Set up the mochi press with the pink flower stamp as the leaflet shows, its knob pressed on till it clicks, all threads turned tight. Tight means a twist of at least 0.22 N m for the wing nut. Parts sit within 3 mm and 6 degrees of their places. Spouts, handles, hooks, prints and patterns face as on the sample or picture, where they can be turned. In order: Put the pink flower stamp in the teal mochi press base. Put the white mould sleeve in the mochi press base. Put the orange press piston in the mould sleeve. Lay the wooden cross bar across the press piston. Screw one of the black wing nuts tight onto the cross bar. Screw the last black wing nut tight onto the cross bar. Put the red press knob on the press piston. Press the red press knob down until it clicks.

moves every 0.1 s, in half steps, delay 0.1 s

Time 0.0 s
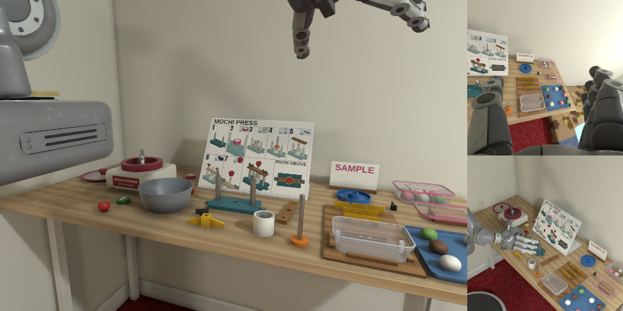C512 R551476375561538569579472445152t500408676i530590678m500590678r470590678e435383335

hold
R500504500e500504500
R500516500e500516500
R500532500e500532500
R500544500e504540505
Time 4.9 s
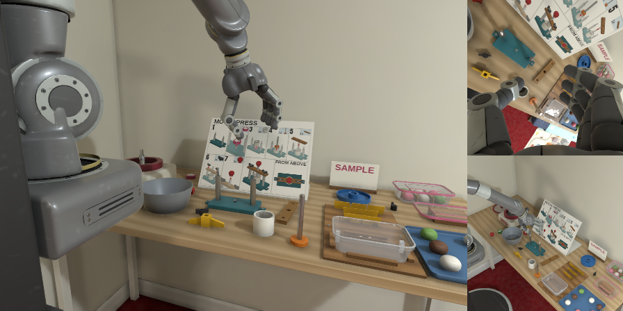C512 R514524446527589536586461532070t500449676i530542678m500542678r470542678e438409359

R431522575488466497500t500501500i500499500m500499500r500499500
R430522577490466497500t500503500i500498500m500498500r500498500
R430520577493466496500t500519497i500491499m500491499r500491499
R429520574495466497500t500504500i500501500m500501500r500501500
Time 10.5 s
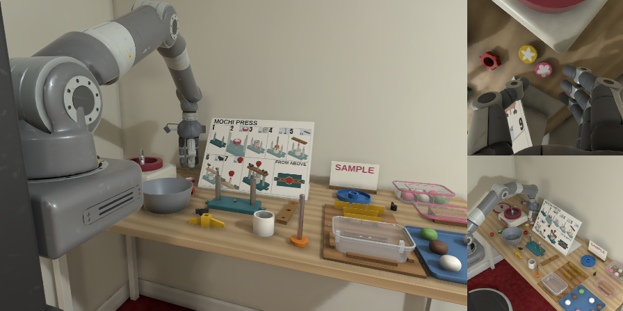C512 R456571528499600501474499597060t500457676i530540678m500540678r470540678e451460438

R498508499
R498518496
R498532496
R498542496498502499500
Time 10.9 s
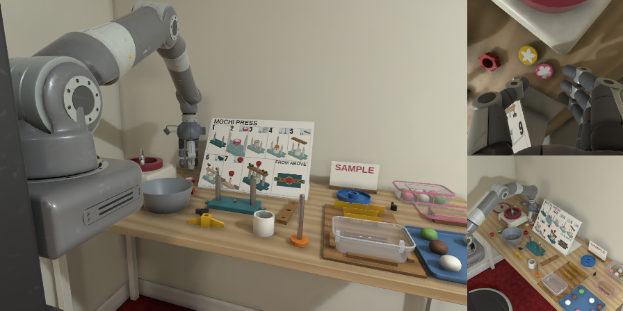C512 R456574527499600501474499597060t500457676i530540678m500540678r470540678e451460438

R499548495
R498546496
R499538497
R500528500
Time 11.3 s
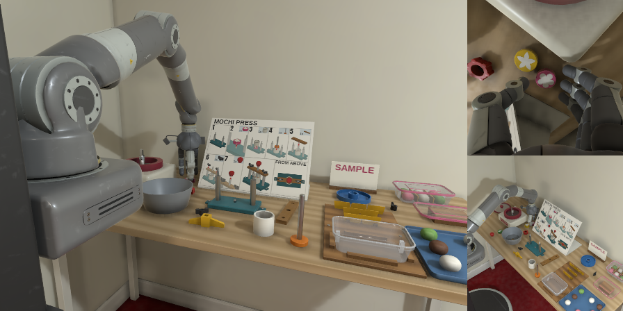C512 R455584526500600500475500597060t500457676i530540678m500540678r470540678e451465441

R500516500
R500508500
hold
hold
Rt500504500i500496500m500496500r500496500
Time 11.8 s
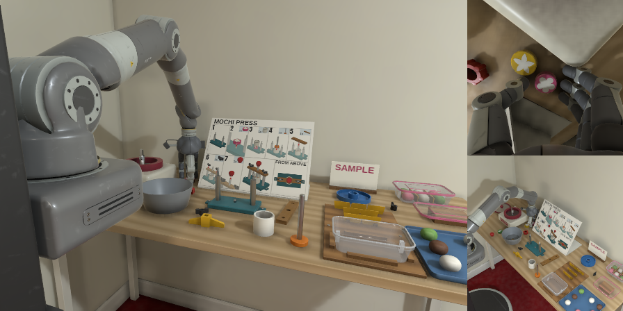C512 R455587527500600500475500597060t500457676i530540678m500540678r470540678e451468442

Rt500512500i500488500m500488500r500488500
hold
Rt500502500i500499500m500499500r500499500
R500502500t500506499i500498500m500498500r500498500
Rt500507498i500498499m500497499r500498499
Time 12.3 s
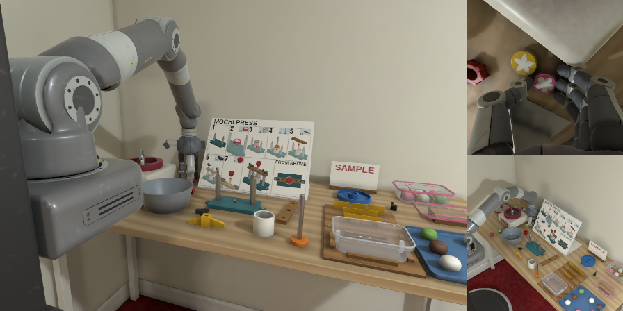C512 R455587527500600500475500597042t500466676i530530678m500531678r470530678e451467442

Rt500509498i500495499m500495499r500495499
R501496498m500495499
R501488498i500497500m500494499r500497500
R498472499503500499500m500493499
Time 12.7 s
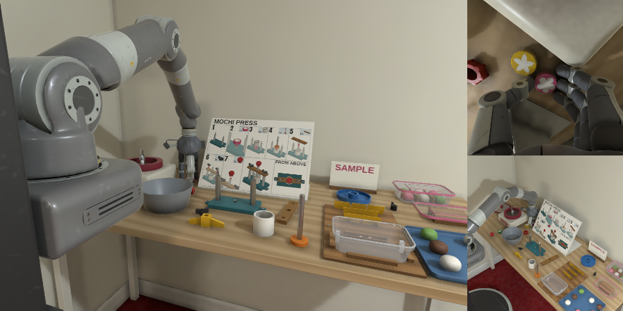C512 R456587526500600500475500597040t500469675i530528677m500533678r470528677e451467441

R499456497i500498500m500492499
R500434493505502499500t500506499r500499500
R501422487511502497500r500499500
R500414477518504497500
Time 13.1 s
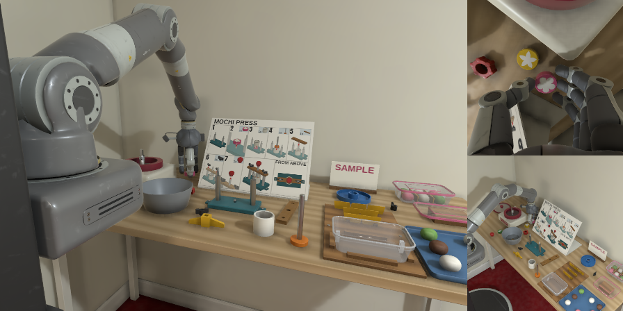C512 R455577526500600503476497597040t500470675i530526677m500533679r470526677e450460438

R503416467523506497500i500499500m500490498r500499500
R510424455525508496500
R520436442525510496500
R530446432520512498500
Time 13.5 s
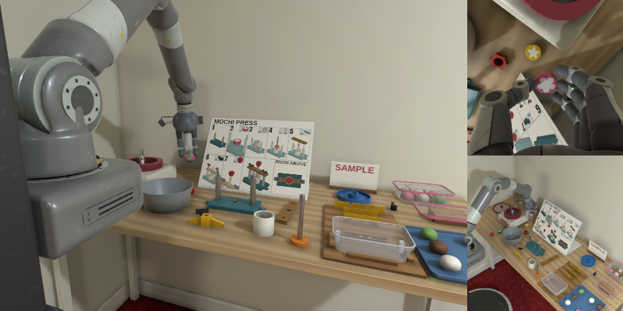C512 R456559519504598520480481596040t500470675i530526677m500533679r470526677e449439422

R541456426514514499500
R555468426509516501500
R565478429503518502500
R571486430499518502500
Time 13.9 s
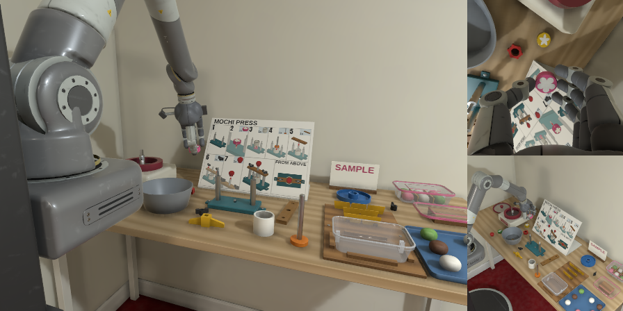C512 R465549504508594532490469594040t500470675i530525677m500533679r470525677e449424404

R574492432496518502500
R574498432493518505500
R573506431487518506500
R570516432484518507500
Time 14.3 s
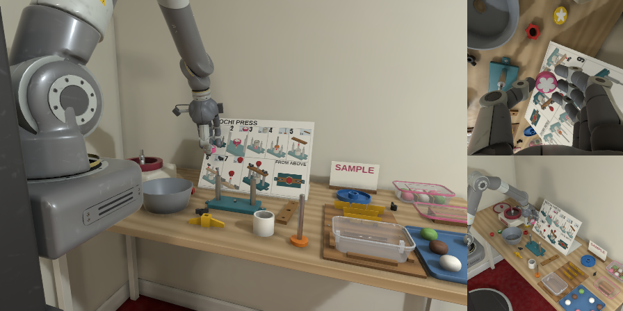C512 R482547488510595529504470595039t500470675i530525677m500533679r470525677e452420394

R563526432483520509500
R557540434481520510500
R550554439480518511500
R538570450482516511500
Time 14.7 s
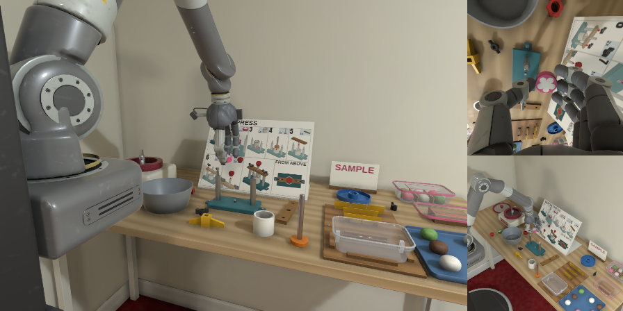C512 R496553473507598516519483597039t500470675i530525677m500533679r470525677e458421394

R528578461484512507500
R516578472488508505500
R509570484494506503500
R505552491
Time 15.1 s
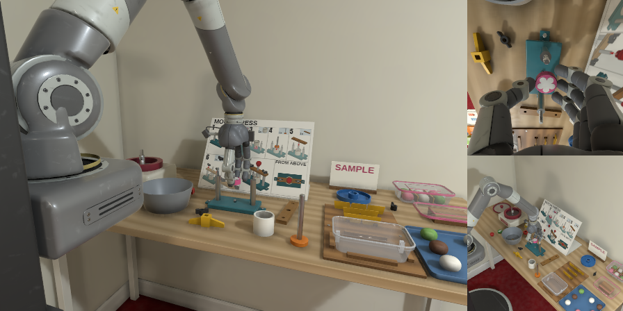C512 R502569463501600504529496596039t500470675i530525677m500533679r470525677e466429402

R502532497498500499500
R501514498
hold
hold
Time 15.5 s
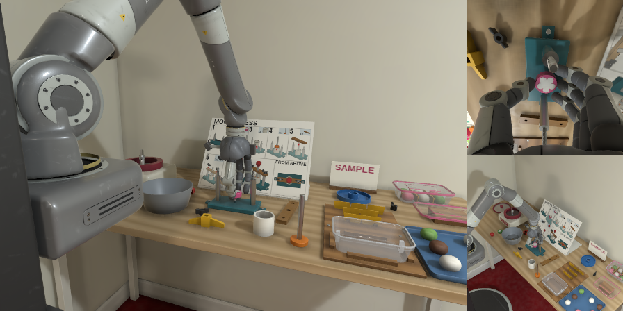C512 R503578462501600502530498595039t500470675i530525677m500533679r470525677e469433406

hold
R499500502503500499500
R498504499503502499500
R500508496503502499500
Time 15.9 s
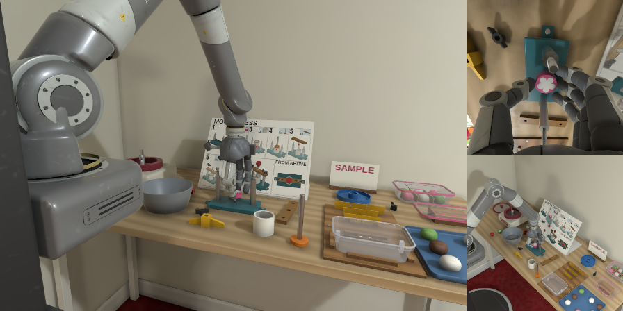C512 R503578462501600503531497595039t500470675i530525677m500533679r470525677e469433406

R499510497503502499500
R500510500
R500512500
R500512500
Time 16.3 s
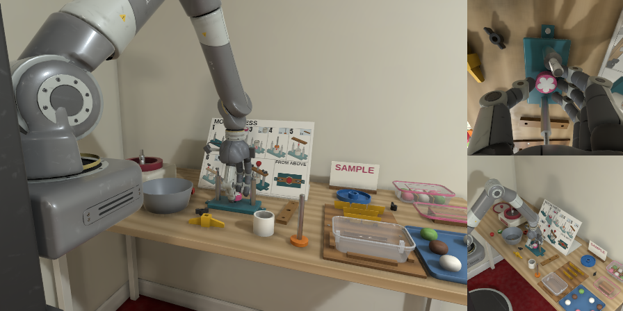C512 R503580462501600504532495595039t500470675i530525677m500533679r470525677e470433407

R500510500
R500510500
R500508500
R500506500
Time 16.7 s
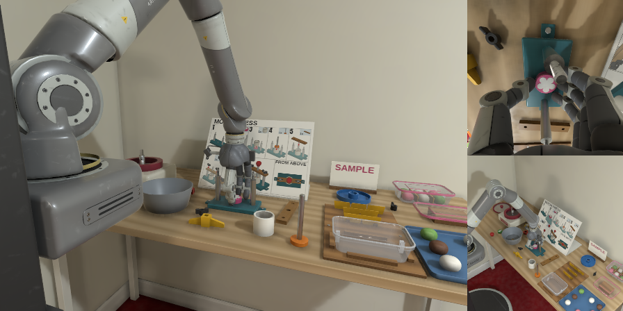C512 R503583462501600504532496595039t500470675i530525677m500533679r470525677e471434408

hold
hold
Rt500504499i500499500m500493498r500499500
Rt500501500i500499500m500498500r500499500
R498500499t500499500i500501500m500501500r500501500
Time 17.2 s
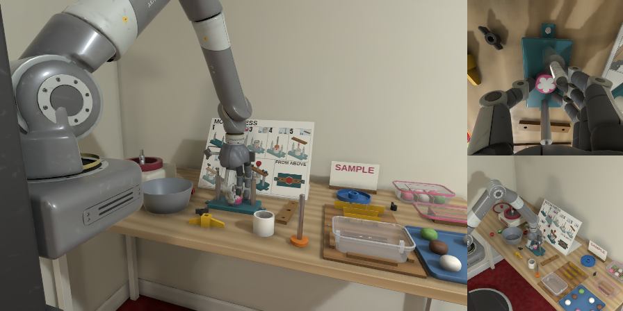C512 R503583462501600504532496595040t500470675i530525677m500533679r470525677e471435408

Rt500497500i500503500m500502500r500503500
R500500500t500496500i500505500m500503500r500505500
Rt500495500i500507500m500504500r500507500
Rt500491500i500509500m500505499r500509500
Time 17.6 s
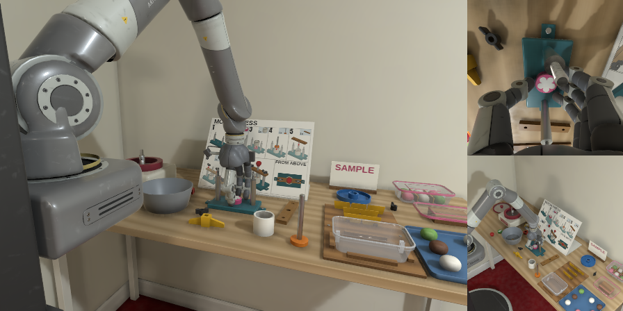C512 R503583462501600504532496595045t500467675i530528677m500535679r470528677e471435408

Rt500492500i500508500m500502499r500508500
Rt500492501i500506501r500506501
Rt500492501i500505501m500501500r500505501
R500496500t500487500i500512501m500510500r500512501
